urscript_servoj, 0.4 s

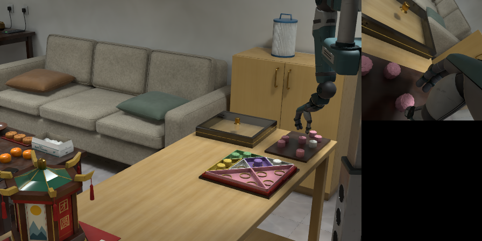R joints -25 83 111 -51 -4, 422 180 82, 2 -4 -100, 88 47 0, 39, tips 15 20 124, 21 73 125, 4 74 125. Torso joints 917. Base. Camera -1663 601 834, 94 5 -33, 6 -100 1
servoj([-0.4314, 1.4519, 1.9358, -0.8934, -0.0759])
rq_move(151)
set_thumb([0.015, 0.020, 0.124])
set_index([0.021, 0.073, 0.125])
set_middle([0.004, 0.074, 0.125])
set_torso([0.917])
set_base([0.000, 0.000, 0.0000])

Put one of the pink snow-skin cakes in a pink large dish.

servoj([-0.4243, 1.4751, 1.9120, -0.8918, -0.0821])
set_index([0.021, 0.074, 0.125])
set_base([0.000, 0.000, 0.0004])
